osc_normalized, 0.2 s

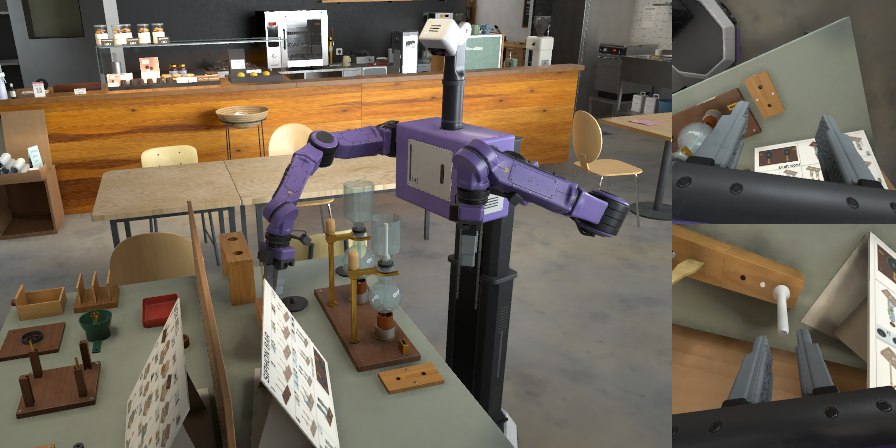R 644 -8 194, 19 5 -98, -26 96 -1, 27. L 359 421 384, 0 0 -100, 74 67 0, 66. Base. Camera 1216 1296 917, -48 -80 -36, -86 52 -2

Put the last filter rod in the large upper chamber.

[0.003, -0.001, -0.103, 0.000, 0.000, 0.000, 0.43, 0.000, 0.000, 0.000, 0.000, 0.000, 0.000, -0.41, 0.000, 0.000, 0.000]
